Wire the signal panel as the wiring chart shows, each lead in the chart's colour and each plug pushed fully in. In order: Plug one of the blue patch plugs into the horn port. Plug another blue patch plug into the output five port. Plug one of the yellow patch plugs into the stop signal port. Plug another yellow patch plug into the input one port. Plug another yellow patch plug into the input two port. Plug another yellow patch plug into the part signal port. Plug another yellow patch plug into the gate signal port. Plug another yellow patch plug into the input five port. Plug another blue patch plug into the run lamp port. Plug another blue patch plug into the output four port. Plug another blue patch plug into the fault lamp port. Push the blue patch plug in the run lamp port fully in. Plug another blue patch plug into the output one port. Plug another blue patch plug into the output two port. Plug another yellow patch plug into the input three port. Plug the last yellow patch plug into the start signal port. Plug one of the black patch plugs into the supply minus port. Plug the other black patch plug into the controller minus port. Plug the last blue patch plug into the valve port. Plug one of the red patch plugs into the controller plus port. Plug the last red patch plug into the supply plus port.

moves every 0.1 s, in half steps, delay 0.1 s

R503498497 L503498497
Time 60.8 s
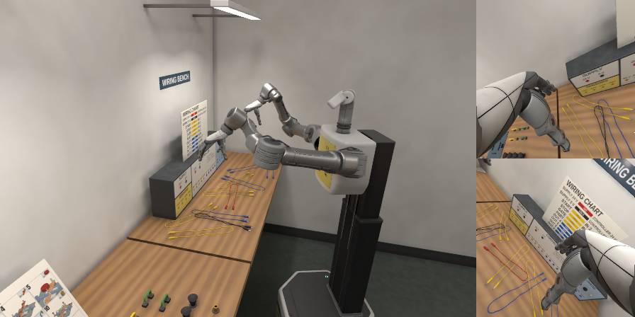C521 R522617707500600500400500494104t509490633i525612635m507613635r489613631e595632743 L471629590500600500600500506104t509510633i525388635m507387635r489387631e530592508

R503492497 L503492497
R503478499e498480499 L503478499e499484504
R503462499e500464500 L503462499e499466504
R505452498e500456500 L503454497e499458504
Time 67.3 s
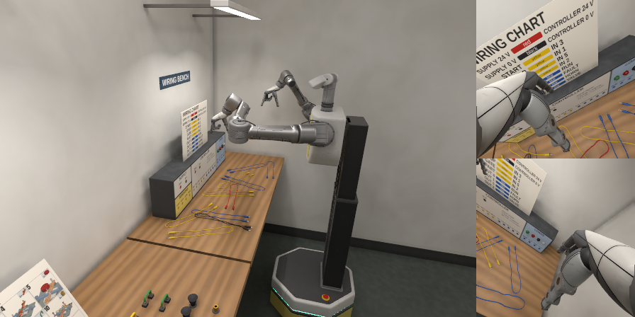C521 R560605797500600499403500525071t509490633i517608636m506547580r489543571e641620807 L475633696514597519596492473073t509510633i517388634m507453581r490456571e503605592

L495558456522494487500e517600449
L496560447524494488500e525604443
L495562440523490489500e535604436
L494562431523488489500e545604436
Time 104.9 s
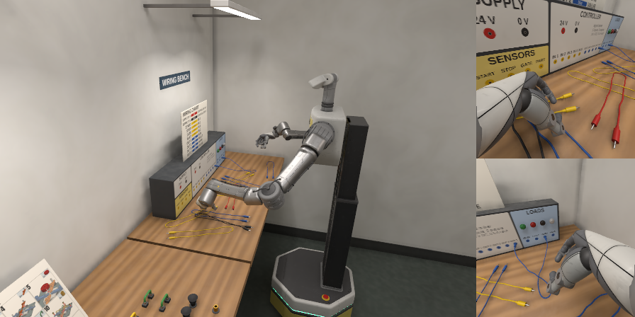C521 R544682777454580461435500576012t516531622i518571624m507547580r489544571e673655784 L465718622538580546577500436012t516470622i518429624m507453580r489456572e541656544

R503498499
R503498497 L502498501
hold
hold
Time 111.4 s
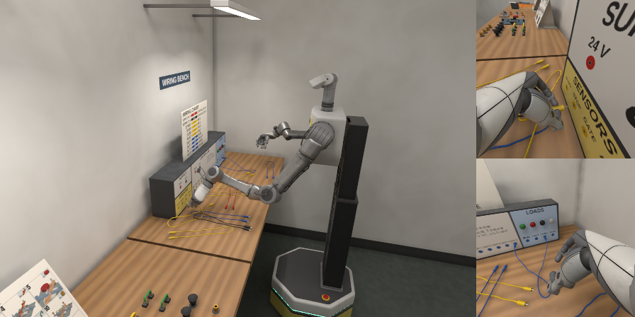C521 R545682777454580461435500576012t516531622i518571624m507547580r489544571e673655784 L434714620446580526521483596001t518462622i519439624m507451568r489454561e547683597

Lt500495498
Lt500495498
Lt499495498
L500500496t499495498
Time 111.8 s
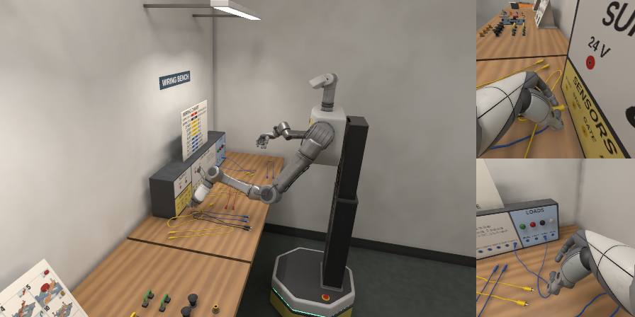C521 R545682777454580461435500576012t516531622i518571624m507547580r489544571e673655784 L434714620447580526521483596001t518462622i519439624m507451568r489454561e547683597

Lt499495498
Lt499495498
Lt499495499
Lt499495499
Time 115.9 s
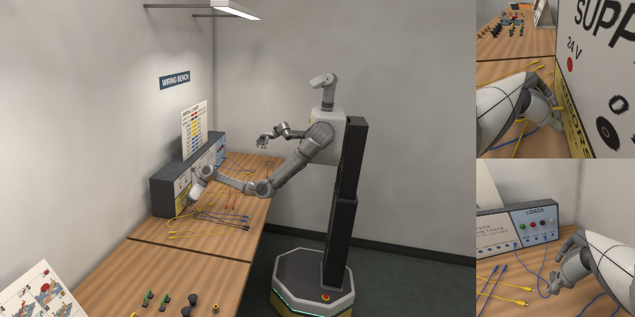C521 R545682777454580461435500576012t516531622i518571624m507547580r489544571e673656784 L428714621448582525519483597002t517463622i519438624m507452568r489454560e540678600

L507470492t499507500i499492499m500501503r500501503
L516452487500502500500i499491500m500501506r500501506
L532450482500510500500t499503500m500500506r500501506
L546456481499520502500m500500507r500501506
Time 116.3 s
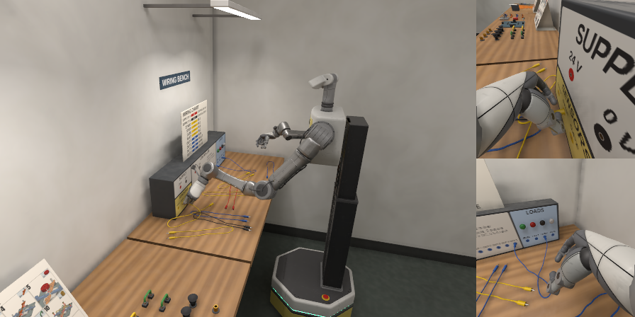C521 R545682777454580461435500576012t516531622i518571624m507547580r489544571e673655784 L430707620449582526520483596011t516469622i518430623m507453572r489455565e542680597

L547468481497536503500m500500506r500501505e539524436
L542480486497550503500r500501504e538518420
L540488489497556503500e539512418
L539490493497556503500m499500501e537504418
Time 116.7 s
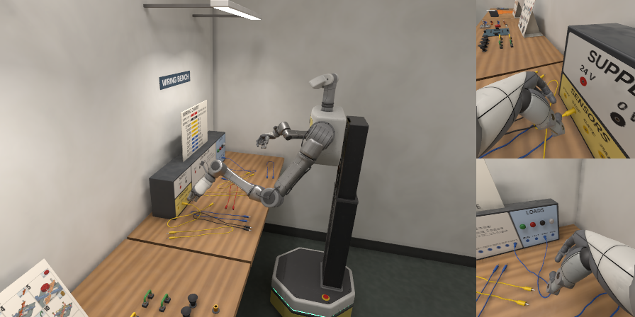C521 R545682777454580461435500576012t516531622i518571624m507547580r489544571e673655784 L440701617456582538548486587012t516469622i518429623m507453579r489456571e551684581

L539492499499556504500e535498419
L539494504499556504500m500500501e529492421
L538496512500556506500e524486426
L534500517500558504500
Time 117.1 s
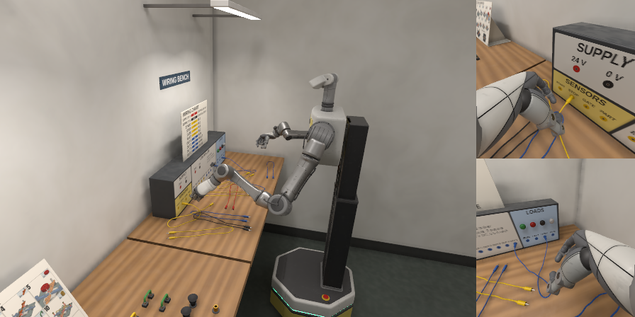C521 R545682777454580461435500576012t516531622i518571624m507547580r489544571e673656784 L449699619472582550579490560012t516469622i518429623m507453580r489456571e557683564

L531504520500558504500
L530508524502556505500
L526512527502556505500
L523516525502556505500
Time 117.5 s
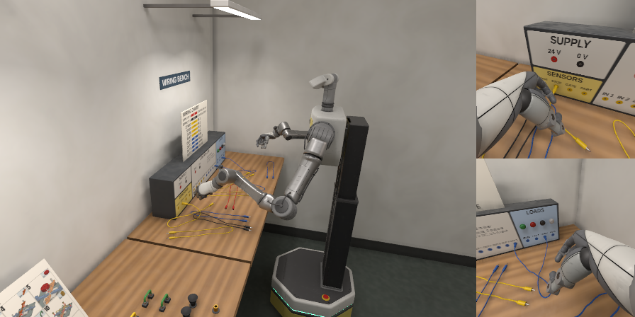C521 R545682777454580461435500576012t516531622i518571624m507547580r489544571e673656784 L456701625493581558597494522012t516469622i518429623m507453580r489456571e558676552

L518522522502556505500
L515528518505556504500
L510536512505556504500
L506538507505554504500
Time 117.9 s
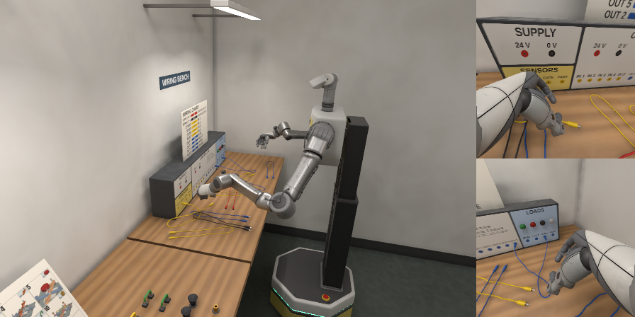C521 R545682777454580461435500576012t516531622i518571624m507547580r489544571e673656784 L461707630515581557598497479012t516469622i518429623m507453580r489456571e550666545

L500538500503544503500
L498536499503532503500
L500530500502518501500
L501524498
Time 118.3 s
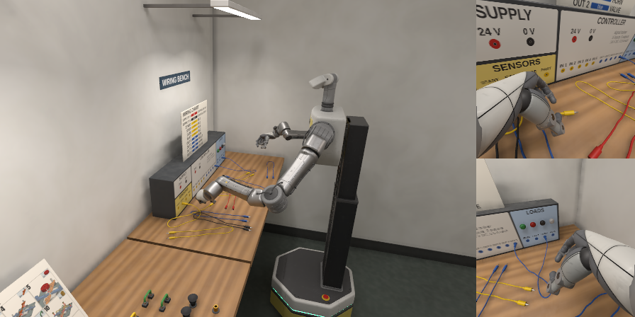C521 R544682777454580461435500576012t516531622i518571624m507547580r489544571e673656784 L462716631530580553587500450012t516469622i518429623m507453580r489456571e543661547

L501512498
L503504499
hold
hold
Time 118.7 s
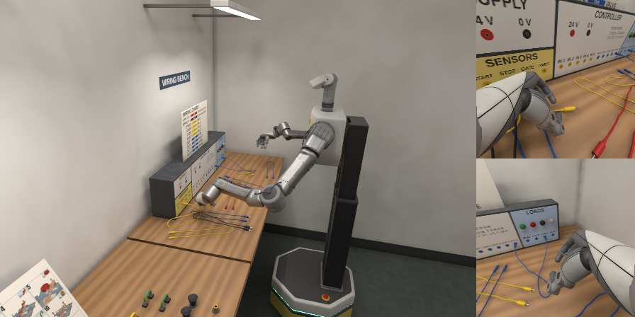C521 R545682777454580461435500576012t516531622i518571624m507547580r489544571e673656784 L462718631530580552587500450012t516469622i518429623m507453580r489456571e543662548

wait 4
L502498501
hold
hold
hold
L505500515500504500500
L508504531500510500500
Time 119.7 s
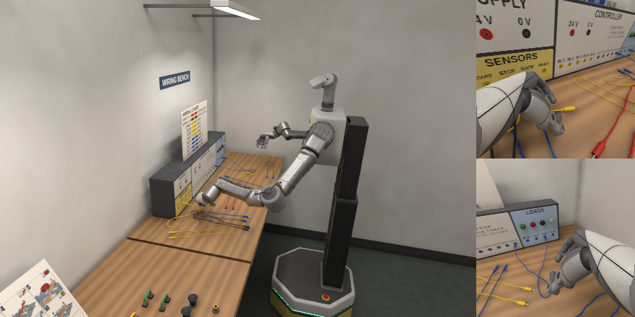C521 R545682777454580461435500576012t516531622i518571624m507547580r489544571e673656784 L462719632531580552586500449012t516469622i518429623m507453580r489456571e542662549

L509512540500514500500
L511518540499514502500
L508520529
L506522513500502500500
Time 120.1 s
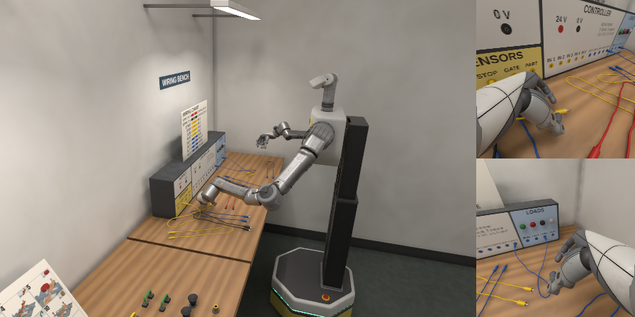C521 R544682777454580461435500576012t516531622i518571624m507547580r489544571e673656784 L463722640534580549581500442012t516469622i518429623m507453580r489456571e540664555

L504522501
L503518499
L500510500
L501504498
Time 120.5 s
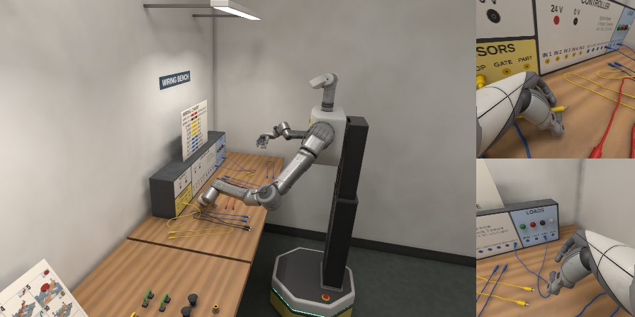C521 R545682777454580461435500576012t516531622i518571624m507547580r489544571e673656784 L464726641535580549581500442012t516469622i518429623m507453580r489456571e540666557

hold
L503500499t500499500i500501500
Lt500496500i500504500
hold
L501500498t500496500i500504500
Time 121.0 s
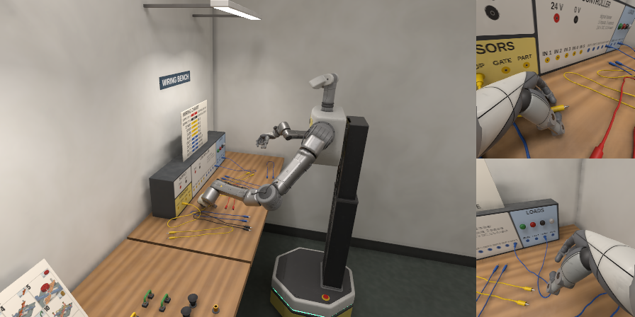C521 R545682777454580461435500576012t516531622i518571624m507547580r489544571e673656784 L464727641535580549581500442008t517466622i518432623m507453580r489456571e540666557

Lt501496500i501504500
Li501504500
Lt500496500i500504500
Lt501496501i500504501
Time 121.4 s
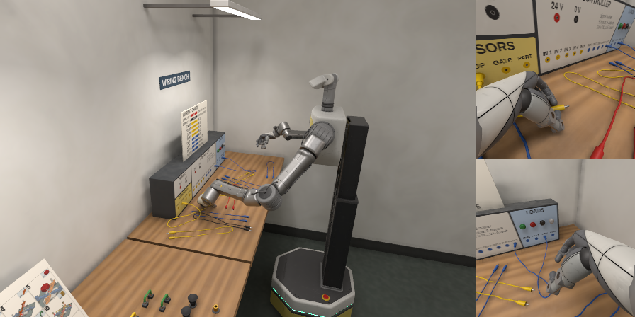C521 R545682777454580461435500576012t516531622i518571624m507547580r489544571e673656784 L464727641535580549581500442002t518462622i519436623m507453580r489456571e540666557

Lt500501500i500502500
Lt500498499i501504498m500500499r500500499
Lt500493497i501507496m500500497r500500497
Lt501488496i502510495m500500496
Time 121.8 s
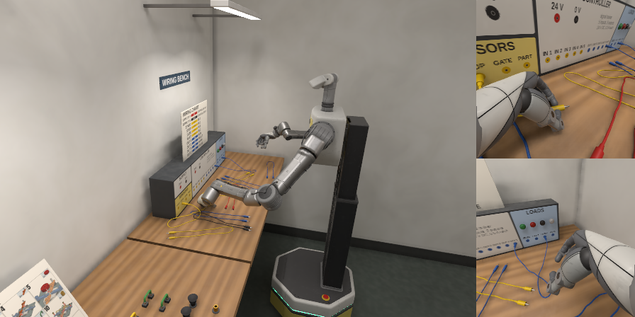C521 R545682777454580461435500576012t516531622i518571624m507547580r489544571e673656784 L464727641535580549581500442001t518462622i519438623m507453580r489456571e540666557

Lt501489496r500500497
Lt500493498i501506498m500500497r500500497
Lt500496499i500503499m500500497r500500497
Lt500496499m500500497r500500497
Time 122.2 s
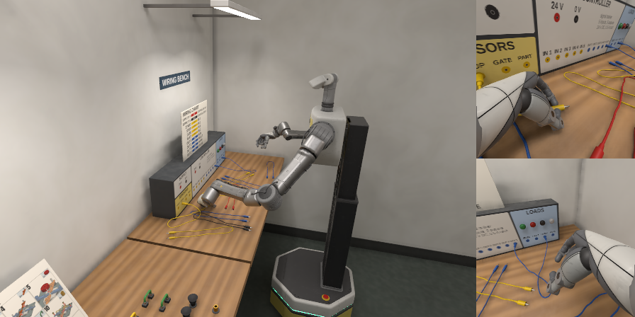C521 R545682777454580461435500576012t516531622i518571624m507547580r489544571e673656784 L464727641535580549581500442000t518461622i519438623m507453575r489456566e540666557

Lt500496499i500504498m500500497r500499497
L503496499t500496499m500500497r500499497
L503486499
L503474499m500499497r500499498
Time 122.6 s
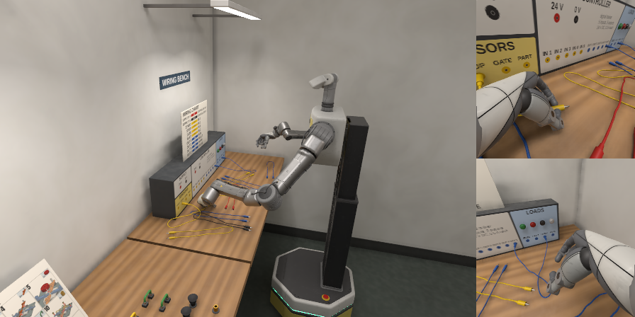C521 R545682777454580461435500576012t516531622i518571624m507547580r489544571e673656784 L464726641535580549581500442000t518461622i519438623m507453571r489455563e540665557

L501462498500494500500
L502456501500484500500
L504462500499466497500t500495498i501505498r500499500
L506470502500452496500t500494498i501506498
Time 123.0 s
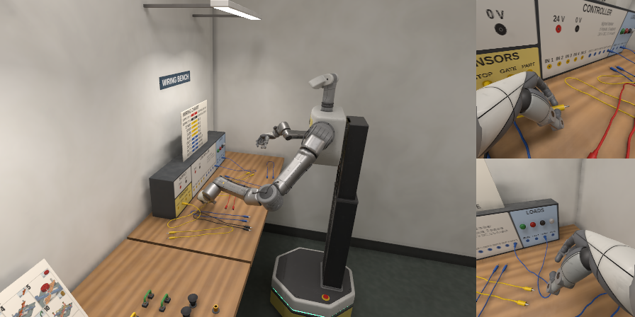C521 R545682777454580461435500576012t516531622i518571624m507547580r489544571e673655784 L464718641530580551586499450000t518461622i519438623m507452569r489455561e543665551

L507474505500446496500t500493497i501507497r500499499
L505474508500444496500t500492497i501508496m500499499
L502476511499444497500t501490496i502509495
L500478513499444497500t501489496i502510495
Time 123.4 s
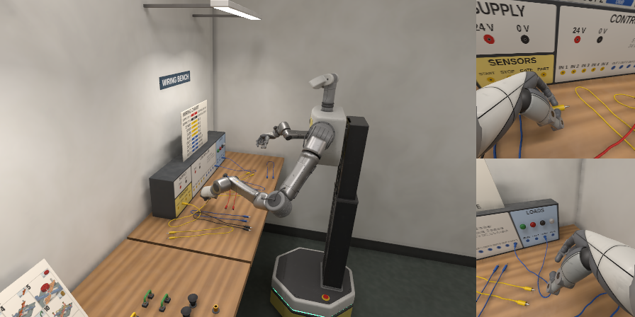C521 R545682777454580461435500576012t516531622i518571624m507547580r489544571e673656784 L464713642511580559599495488000t518461622i519438623m507451568r489453560e555677556

L499480515500442496500t501490496
L498484516500442496500t501489496
L499488521500444496500t501489496
L497490525502444494500t501489496
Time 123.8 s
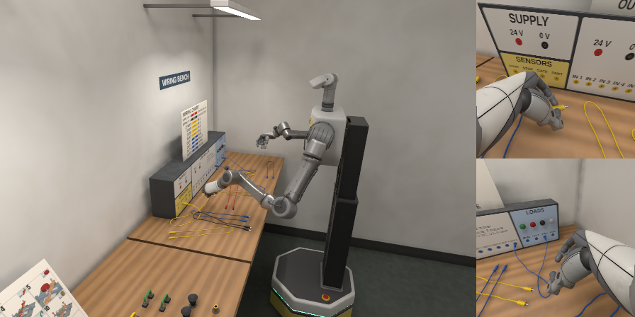C521 R545682777454580461435500576012t516531622i518571624m507547580r489544571e673656784 L462708645488580559595492530000t518460622i519438623m507451568r489453560e563689574

L497494526502444494500t501489496
L496498528500444496500t501490496e494508592
L496500528500442496500t501490496e469490561
L495502526502442494500t501490496e451480546
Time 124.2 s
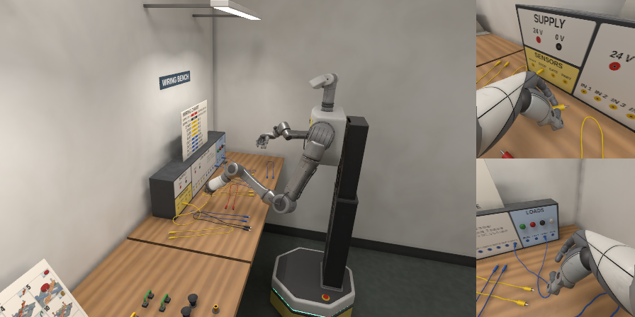C521 R545682777454580461435500576012t516531622i518571624m507547580r489544571e673655784 L460707652465580549570487571000t518460622i519438623m507451568r489453560e561691592

L491504524502444494500t501489496e443472543
L487502523501444496500t501489496e447470557
L483504523503446497500t501490496e461474582
L480508525503450497500t501490496e470474591
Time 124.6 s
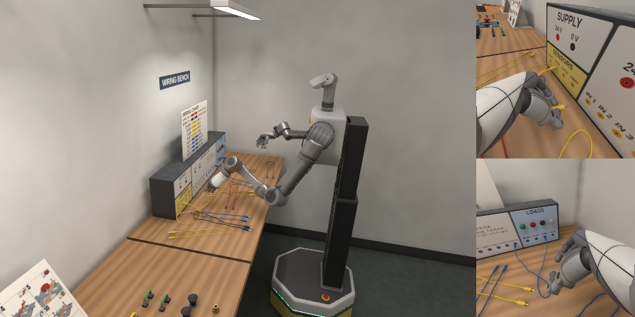C521 R545682777454580461435500576012t516531622i518571624m507547580r489544571e673656784 L457708655451580535539484591000t518460622i519438623m507451568r489453560e552686605

L469516527501468496500t501490496
L457524524t501490496
L460524515t501490496
L472516507t501489496
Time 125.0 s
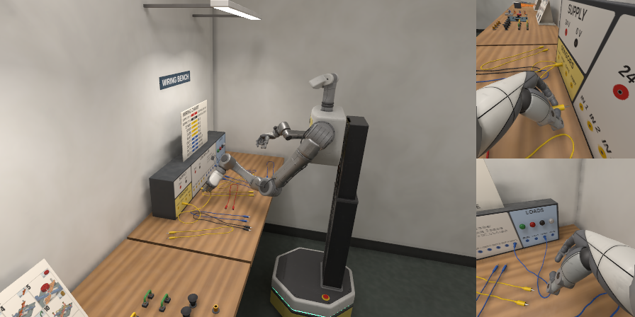C521 R545682777454580461435500576012t516531622i518571624m507547580r489544571e673656784 L447713661446580526520483596000t518460622i519438623m507451568r489453560e546680616

L486508503t501489496
L496502500t501490496
Lt500491497i501509496
L501500498t500495498i501505498
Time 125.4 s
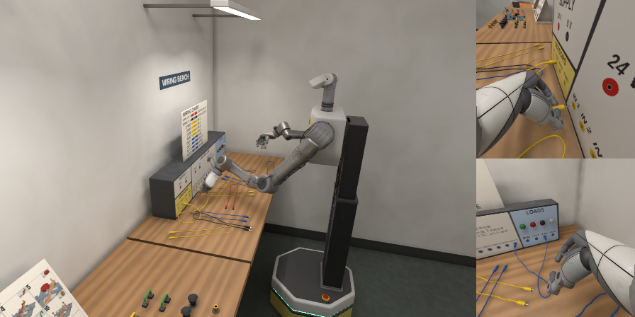C521 R545682777454580461435500576012t516531622i518571624m507547580r489544571e673656784 L445714662446580526521483596000t518460622i519438623m507451568r489453560e544679618

Lt500496499i501504499
Lt500496499
Lt500496499m500501501r500500501
Lt500496499
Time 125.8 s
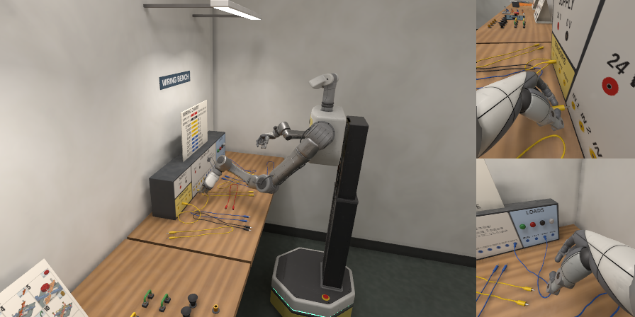C521 R545682777454580461435500576012t516531622i518571624m507547580r489544571e673656784 L445714662446580526521483596000t518461622i519438624m507451568r489453560e544679618

hold
hold
L501498496t500494498i501506497
hold
hold
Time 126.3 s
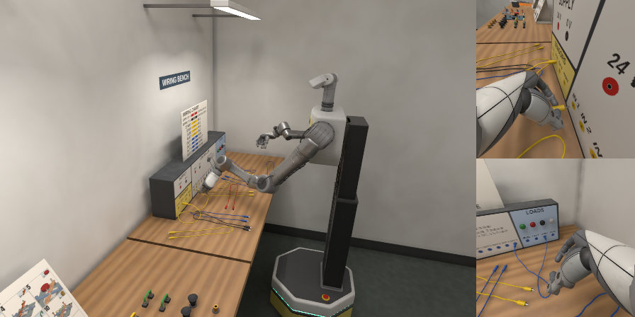C521 R545682777454580461435500576012t516531622i518571624m507547580r489544571e673656784 L445714662446580526521483596000t518461622i519438624m507452569r489453561e544679618

hold
L498500499499496502500
L494500500499494502500
L494498500500496500500
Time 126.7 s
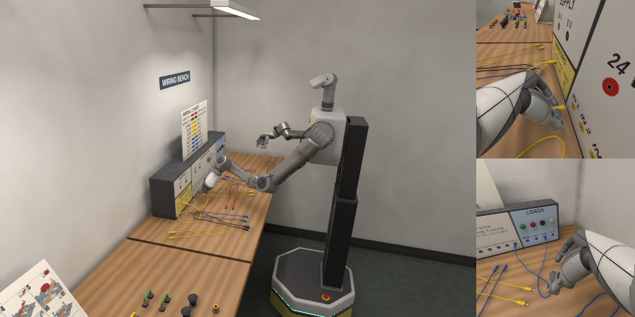C521 R545682777454580461435500576012t516531622i518571624m507547580r489544571e673656784 L444715662445580525519483597000t518461622i519438624m507452569r489453561e544678619

L492498499
L492498499
L494496500
L496498499
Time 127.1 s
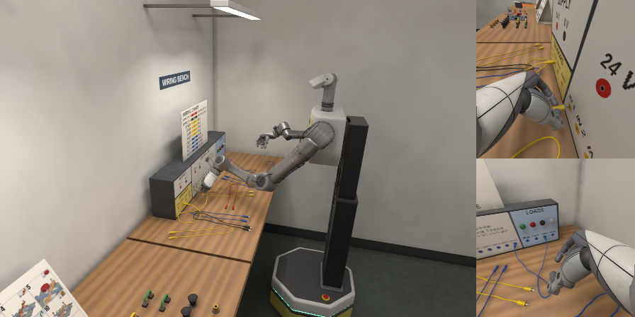C521 R545682777454580461435500576012t516531622i518571624m507547580r489544571e673656784 L442715662445580524518483597000t518461622i519438624m507452569r489453561e542676620

hold
hold
Lt500493498i501506497
L499498497t501489496i502510495
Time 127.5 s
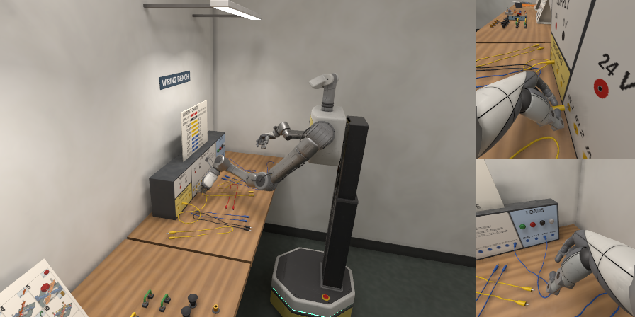C521 R545682777454580461435500576012t516531622i518571624m507547580r489544571e673656784 L442715662445580524518483597000t518461622i519438624m507452569r489453561e542676620

L496498499t501488495i502512494
L496498500t501488495
L493498502t501485494i502514493m500500499r500500499
L489498500t501482493i502516491
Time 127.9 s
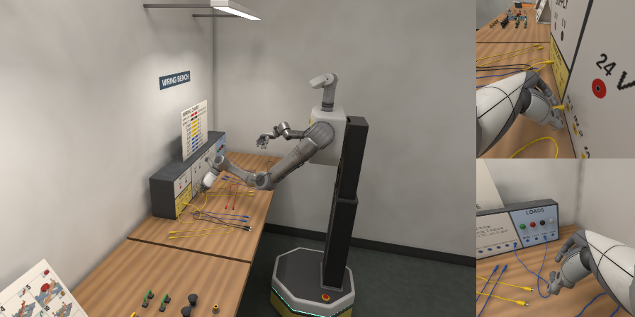C521 R545682777454580461435500576012t516531622i518571624m507547580r489544571e673656784 L441715663445580524518483597000t518460622i520439623m507452568r489453561e541675621

L487498501t502480491i503518489
L487496501t502477490i500520488
L487498501t503475488i500522486
L490500498t503473487
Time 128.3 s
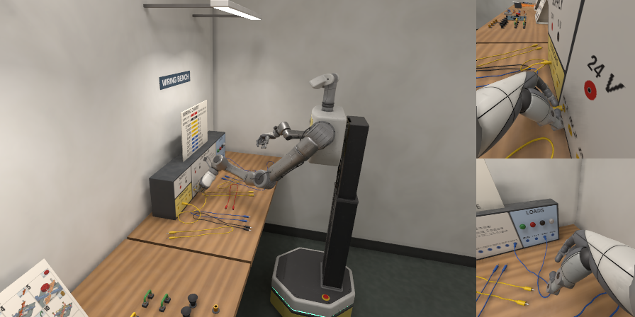C521 R545682777454580461435500576012t516531622i518571624m507547580r489544571e673656784 L439714663445580524518483597000t518461622i519440623m507452568r489453560e540674622

Lt504473487
Lt504473486
Lt504473486i505523485
Lt504473486
